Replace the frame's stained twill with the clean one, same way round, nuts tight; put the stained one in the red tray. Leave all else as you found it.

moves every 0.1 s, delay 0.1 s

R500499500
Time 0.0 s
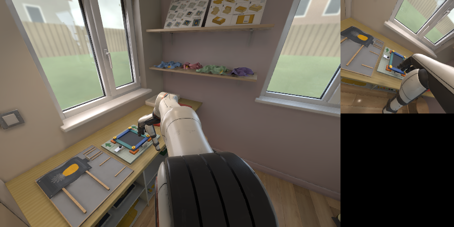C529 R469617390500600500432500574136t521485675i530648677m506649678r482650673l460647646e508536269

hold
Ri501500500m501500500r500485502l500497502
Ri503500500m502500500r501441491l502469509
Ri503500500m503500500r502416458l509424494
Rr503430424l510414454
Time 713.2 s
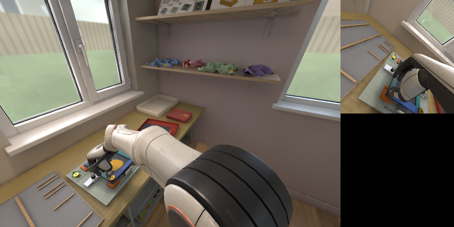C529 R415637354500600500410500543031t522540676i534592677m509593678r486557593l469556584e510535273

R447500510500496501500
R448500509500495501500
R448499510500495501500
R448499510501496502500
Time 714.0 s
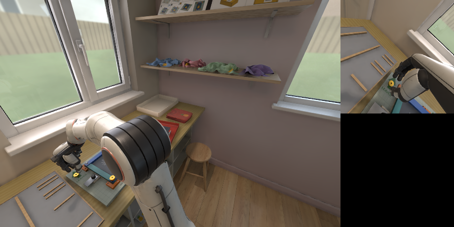C529 R375642362502600500404502527031t522540676i534592677m509593678r486557593l469556584e482542297

R500515500
R502505500500499502500
hold
R501500500
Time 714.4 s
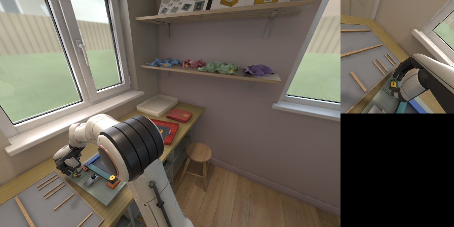C529 R374646362500600500403500524031t522540676i534592677m509593678r486557593l469556584e481542298

hold
hold
R501500500
R502502500
R502504500
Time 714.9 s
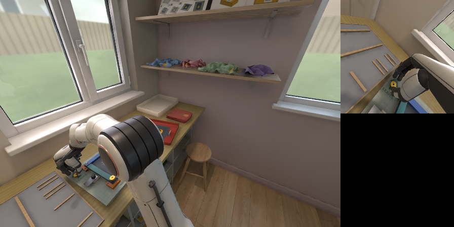C529 R374646362500600500403500524031t522540676i534592677m509593678r486557593l469556584e481543299

R502504500
R502504500
R501505499
R501505499
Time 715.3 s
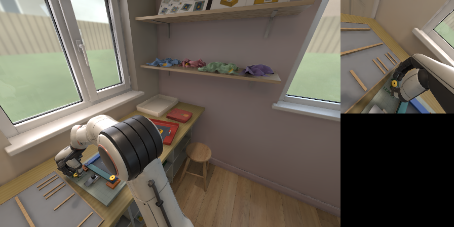C529 R375648363500600500403500524031t522540676i534592677m509593678r486557593l469556584e480543299

R501504500
R501503500
R501499499t499500500
hold
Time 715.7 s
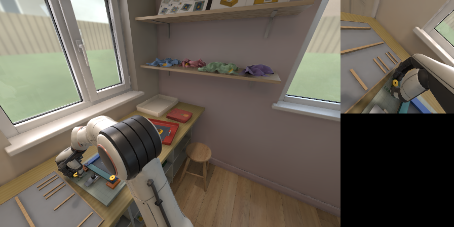C529 R374650362500600500403500524031t522540676i534592677m509593678r486557593l469556584e480543300

R501499500
hold
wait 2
Rt500504500i500497500m500495500
R501500500
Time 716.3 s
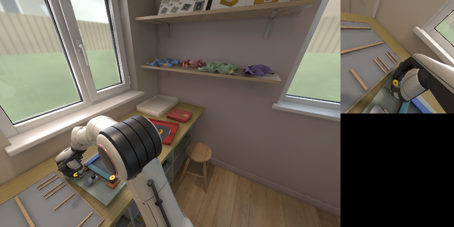C529 R375650362500600500403500524030t521541676i534592677m509592678r486557593l469556584e480543299

Rt500504500i500497500m500495500
Rt500504500i500497500m500496500
Rt500504500i500497500
R501499500t500505500i500497501
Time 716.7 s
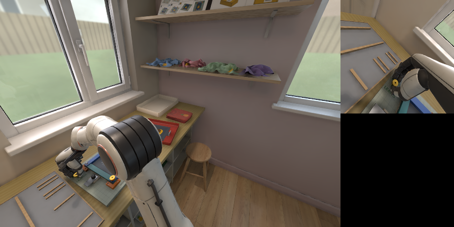C529 R375650363500600500403500524022t522544677i534588678m509586678r486557593l469556584e480543300

R500493499500498500500t500502499i500501500
R500486499500496501500t500506498i499499499m499497498r500500498l501500499
R501482500500492501500t500509497i499497498m499494497r500500496l501501496
R502482500500488500500t500506498i499498499m500496498r500500496
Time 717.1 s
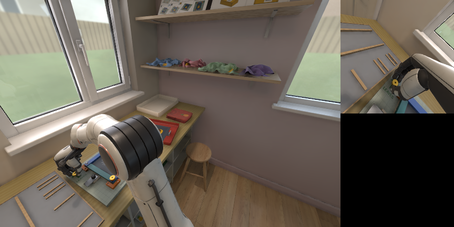C529 R375645362500600500401500517018t522546676i533587677m509585677r486557591l470556583e481543299

R501483501500486500500t500504499i500499500m500497499r500500496l501501496
R502484502500485500500t500505499m500496499r500500496l501501497
R503488506499485500500t500507499i500498500r500501496l501501497
R505493511499486500500t500508498i500497499m500495498r500501496l500501497
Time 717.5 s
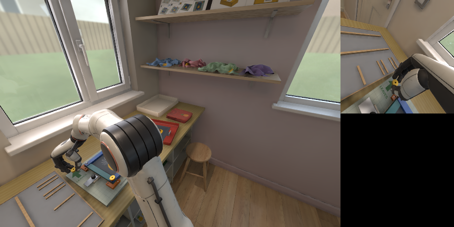C529 R375639363500600501400500497018t522547676i533587677m509585678r486557587l470557578e480543301

R506497515499486500500t500509498i499496499r500501496l500501497
R507499516499485500500m500494498r499501496l500501497
R508500517499485500500t500509498i499496499m500493498r499501496l500501497
R507500516500486500500r499501497l500501497
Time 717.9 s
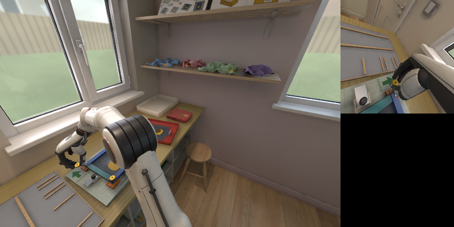C529 R377638369500600500403500475018t521547676i533586677m509585678r486558582l470559575e477548309

R507499516500486500500r500502498
R507499516499486500500
R506500514499488500500
R504500511500491499500
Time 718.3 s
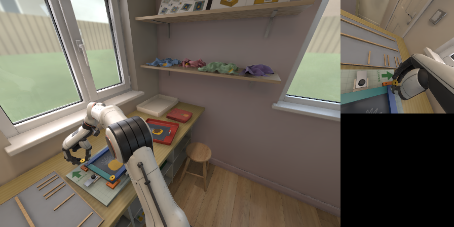C529 R380638376499600500411499455017t521547676i533586677m509585678r486560580l469560572e473554317

R503499506500495499500
hold
hold
hold
hold
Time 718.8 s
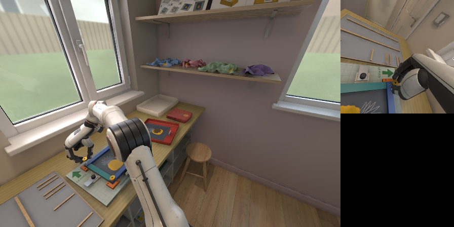C529 R381638379500600500414500449017t521547676i533586677m509585678r486560580l469560572e471557322

R502501498
R503502497
R504503497
R504503497
R504502497
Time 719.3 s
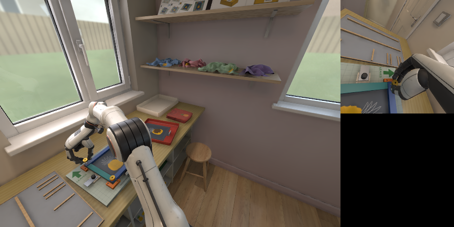C529 R381640378500600500414500449017t521547676i533586677m509585678r486560580l469560572e471557321

R504502498
R503502499
R501503499
R501504499
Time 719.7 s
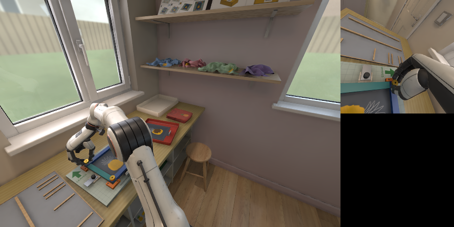C529 R383641377500600500414500449017t521547676i533586677m509585678r486560580l469560572e472556320

R501505499
R501499500
hold
hold
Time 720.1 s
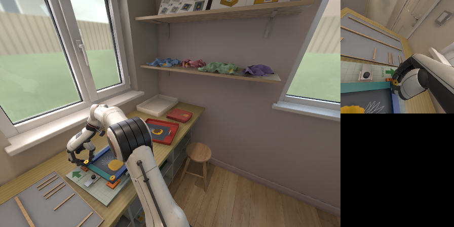C529 R382642377500600500414500449017t521547676i533586677m509585678r486560580l469560572e472556321

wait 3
R501499499
R501499498
R501500498500503500500
R501500498500518500500
R501499499500535500500
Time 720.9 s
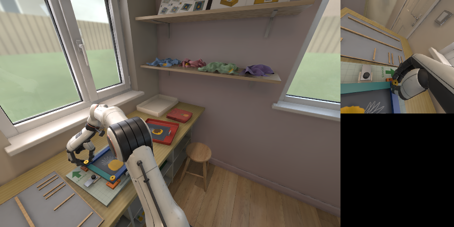C529 R383642377500600500411500454017t521547676i533585677m509585678r486560580l469560572e474553318

R501499499501539500500
R501499499501535501500
R502499499501531501500t502510497i500498500m499493497r499501499
R501499499502529500500
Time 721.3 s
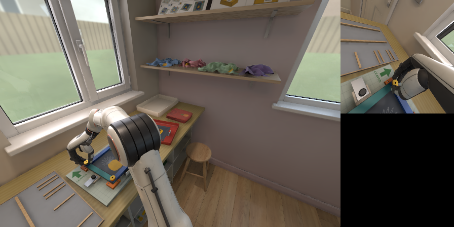C529 R382642377500600499400500501017t520547676i533585677m509585678r486560580l469560572e480546308

R501499499502526500500
R501499499501522500500
R501499499501519500500
R501499499501519500500
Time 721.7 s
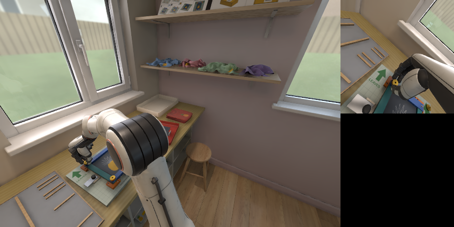C529 R383642377500600499408500539017t521547676i534586678m509585678r485561579l469560572e483542301

R501499499501519500500
R500499499501515500500
hold
hold
